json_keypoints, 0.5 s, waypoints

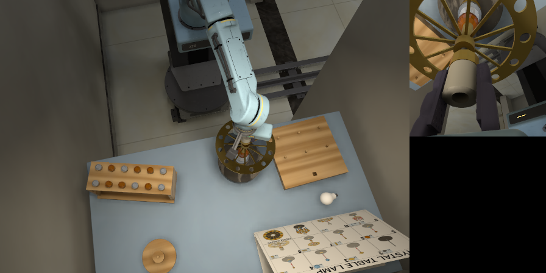R 687 17 1045, 0 0 -100, -42 -91 0, 29. Base. Camera 996 -148 1947, -35 6 -94, 21 98 -2
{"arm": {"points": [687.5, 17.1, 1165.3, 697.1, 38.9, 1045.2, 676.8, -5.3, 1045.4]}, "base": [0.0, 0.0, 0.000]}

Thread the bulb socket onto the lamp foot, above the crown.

{"arm": {"points": [688.6, 21.4, 1152.0, 692.2, 30.3, 1031.9, 683.7, 11.9, 1032.0]}, "base": [0.0, -0.1, 0.000]}
